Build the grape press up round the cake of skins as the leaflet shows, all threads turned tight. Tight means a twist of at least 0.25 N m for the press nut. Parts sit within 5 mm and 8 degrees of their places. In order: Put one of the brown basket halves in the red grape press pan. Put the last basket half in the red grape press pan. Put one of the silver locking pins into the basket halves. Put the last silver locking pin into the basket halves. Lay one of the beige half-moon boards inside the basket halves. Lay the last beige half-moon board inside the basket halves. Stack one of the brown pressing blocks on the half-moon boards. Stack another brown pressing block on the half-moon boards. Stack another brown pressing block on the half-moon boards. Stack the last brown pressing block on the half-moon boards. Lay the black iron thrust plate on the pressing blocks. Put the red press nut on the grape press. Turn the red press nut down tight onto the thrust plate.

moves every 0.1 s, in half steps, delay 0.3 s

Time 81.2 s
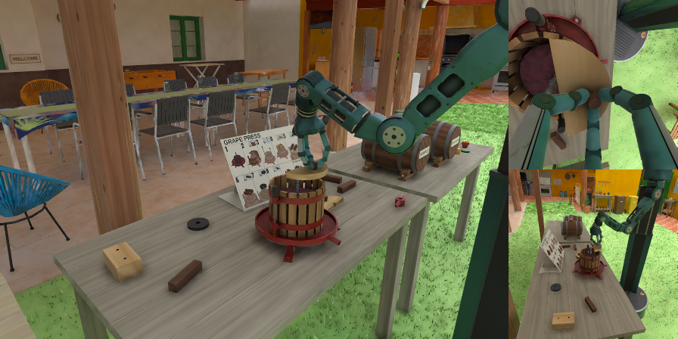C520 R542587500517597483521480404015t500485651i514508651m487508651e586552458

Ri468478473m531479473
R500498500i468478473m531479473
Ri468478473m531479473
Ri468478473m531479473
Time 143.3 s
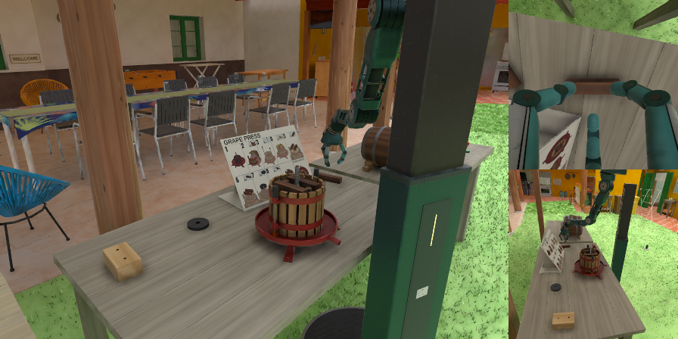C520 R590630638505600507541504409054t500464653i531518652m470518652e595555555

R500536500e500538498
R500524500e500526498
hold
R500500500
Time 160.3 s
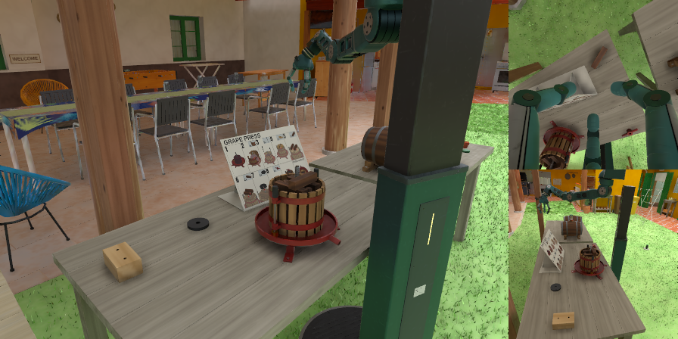C520 R556550675492600502596509474055t500464653i531518653m469518653e585507605

R500552500e500544500
R500544500e500540500
R500538500e500538500
R500538500e500540500
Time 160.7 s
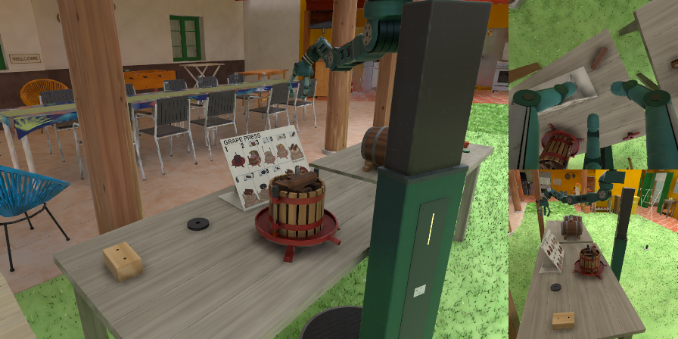C520 R556558675492600502596509474055t500464653i531518653m469518653e585514605

R500540500e500540500
R500542500e500540500
R500536500e500538500
R500536500e500538500
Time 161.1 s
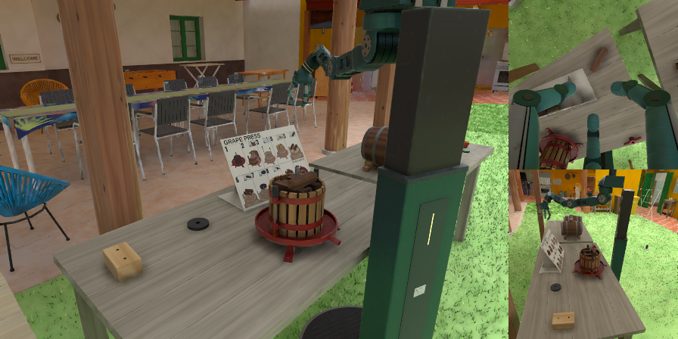C520 R556567675492600502596509474055t500464653i531518653m469518653e585523605

R500538500e500540500
R500542500e500540500
R500542500e500540500
R500536500e500538500
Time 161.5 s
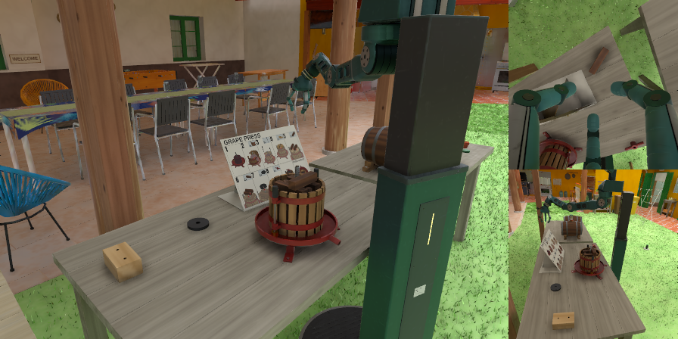C520 R556575675492600502596509474055t500464653i531518653m469518653e585530605

R500536500e500540500
R500542500e500542500
R500542500e500542500
R500544500e500544500
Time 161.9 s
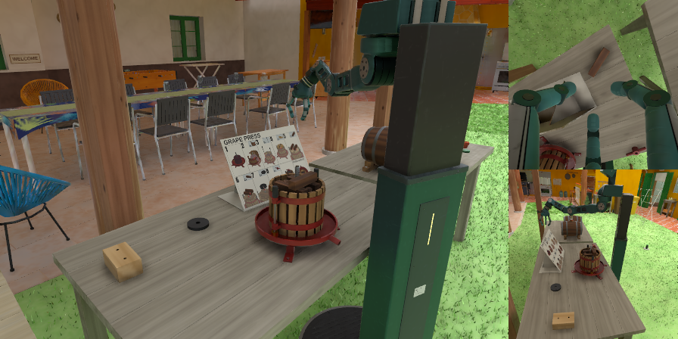C520 R556583675492600502596509474055t500464653i531518653m469518653e585539605

R500542500e500544500
R500546500e500546500
R500548500e500546500
R500546500e500546500
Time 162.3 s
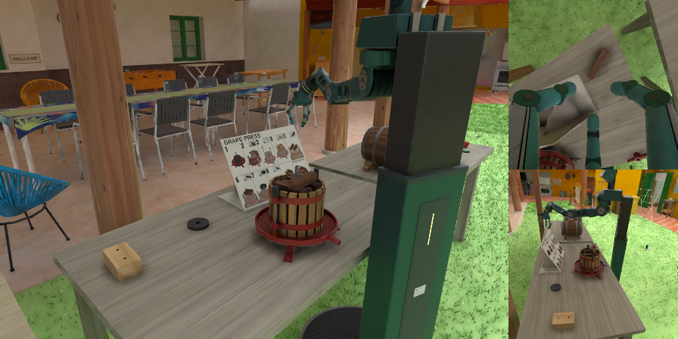C520 R556591675492600502596509474055t500464653i531518653m469518653e585547605

R500546500e500546500
R500542500e500546500
R500548500e500548500
R500548500e500548500
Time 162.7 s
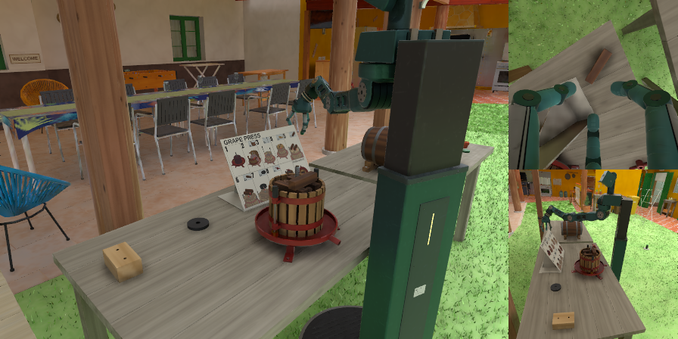C520 R556601675492600502596509474055t500464653i531518653m469518653e585557605

R500548498e500548500
R500540500e500542500
R500542500e500542500
R500542500e500542500
